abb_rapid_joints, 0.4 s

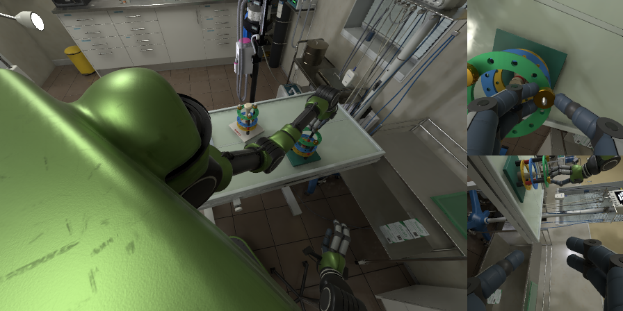R joints -25 -35 144 0 -68 1, 408 -72 197, 90 40 -17, 16 7 99, 49, tips 0 -34 145, 12 33 146, -12 33 146. L joints 4 44 65 9 -69 167, 774 260 167, 1 0 -100, 99 -15 0, 17, tips 0 19 146, 12 -16 147, -12 -15 147. Torso joints 655. Base. Head 52 57. Camera 77 56 812, 34 43 -84, 79 -62 0
T_ROB_R: MoveAbsJ [-24.8,-35.5,143.8,-0.2,-68.0,0.7], vmax, fine, tool0;
T_ROB_R: g_MoveTo 49.3;
T_ROB_R: Set_thumb [0.0,-33.6,145.2];
T_ROB_R: Set_index [11.5,32.8,146.4];
T_ROB_R: Set_middle [-11.5,32.8,146.4];
T_ROB_L: MoveAbsJ [4.5,43.7,65.1,8.7,-69.4,166.7], vmax, fine, tool0;
T_ROB_L: g_MoveTo 17.1;
T_ROB_L: Set_thumb [0.0,18.6,145.5];
T_ROB_L: Set_index [11.5,-15.7,146.7];
T_ROB_L: Set_middle [-11.5,-15.4,147.1];
Set_torso [655.0];
Set_base [0.0,0.0,0.0];
Set_head [51.9,56.6];

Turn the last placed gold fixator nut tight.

T_ROB_R: MoveAbsJ [-24.9,-35.5,143.8,-0.3,-67.9,0.8], vmax, fine, tool0;
T_ROB_R: Set_thumb [0.0,-33.8,145.2];
T_ROB_R: Set_index [11.5,33.1,146.4];
T_ROB_R: Set_middle [-11.5,33.1,146.4];
T_ROB_L: MoveAbsJ [6.7,46.3,60.5,23.5,-74.7,143.3], vmax, fine, tool0;
T_ROB_L: g_MoveTo 0.1;
T_ROB_L: Set_thumb [0.0,1.0,137.8];
T_ROB_L: Set_index [11.5,-1.9,141.8];
T_ROB_L: Set_middle [-11.5,-1.5,141.1];
Set_base [0.0,-0.1,0.0];
